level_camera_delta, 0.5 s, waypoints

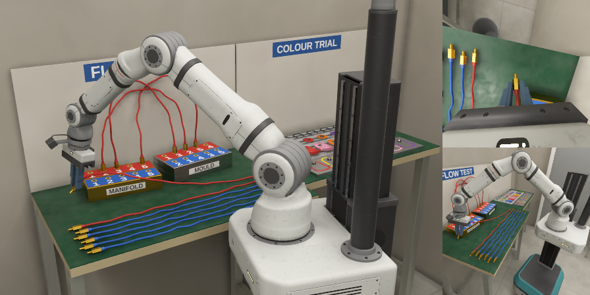R -455 639 1416, -18 98 0, -70 -13 70, 14. Base. Camera 1532, -1 35 94, 100 2 0

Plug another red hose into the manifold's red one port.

R476484574554477454486 B500500500
